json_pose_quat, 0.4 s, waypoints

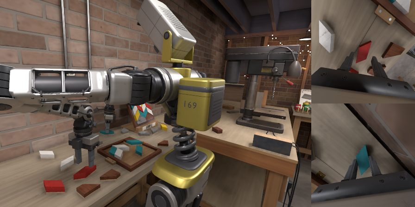R 592 -63 28, 6 10 -99, 84 -54 0, 33. L 291 254 62, 0 -1 -100, -95 -32 0, 51. Base. Camera -287 553 439, 60 -78 -20, -79 -62 4
{"right": {"position": [0.592, -0.063, 0.028], "rotation": [0.029, -0.875, -0.480, -0.052], "gripper": 0.033}, "left": {"position": [0.291, 0.254, 0.062], "rotation": [0.002, 0.812, -0.583, 0.002], "gripper": 0.051}, "base": [0.000, 0.000, 0.000]}

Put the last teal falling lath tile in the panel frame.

{"right": {"position": [0.591, -0.063, 0.055], "gripper": 0.028}}
